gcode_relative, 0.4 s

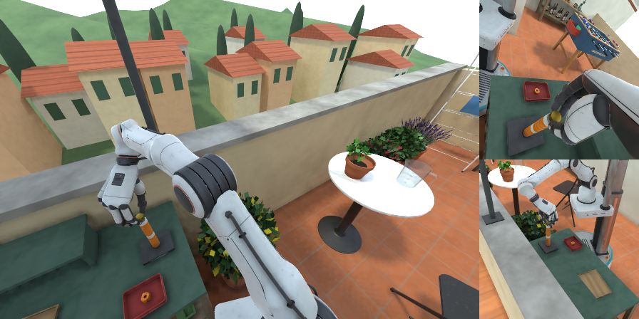R 473 425 1001, -1 1 -100, -95 32 1, 19, tips 22 46 176, 33 88 178, 9 86 178, -14 57 90, -30 56 81. Base. Camera 26 142 1565, 77 -16 -62, -20 -98 0

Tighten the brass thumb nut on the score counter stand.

G91 G1 X0.3 Y-2.0 Z-0.6 A-0.4 B-0.4 C-22.9 S3.6
M100 (ring) 0.3 1.3 -5.6
M100 (little) 0.0 2.0 -4.3
